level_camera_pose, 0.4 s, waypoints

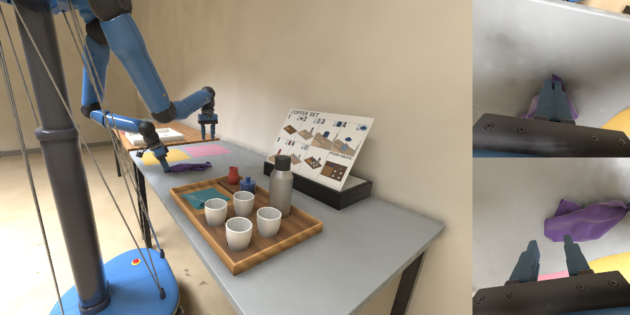R -147 254 1180, -1 100 1, -91 0 -41, 40. L -354 402 1089, 29 94 18, -54 0 84, 2. Base. Camera 1233, 1 30 96, 100 -2 0
R463563545499600501409500459040 L412600522529594518446500584002 B500500500

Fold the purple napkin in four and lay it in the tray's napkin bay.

R460564550500600500408500461040 L411601522529594518446500584005
